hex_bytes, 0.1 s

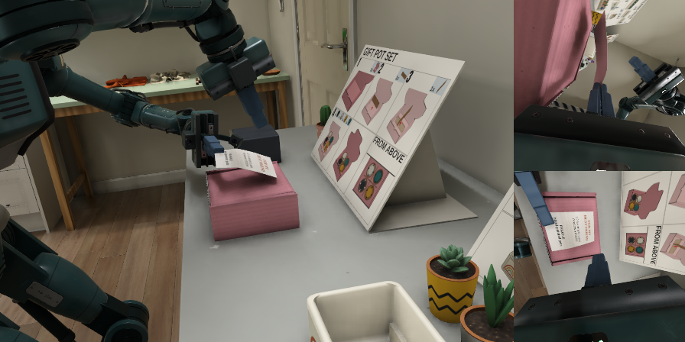R -13 167 697, 30 93 20, 90 -35 28, 0. L -99 238 763, 35 3 -93, 13 -99 2, 0. Base. Camera 363, -3 35 94, 100 10 0

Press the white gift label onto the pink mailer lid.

80D7FA83480780B716FFC800800800800800800FFF800800800
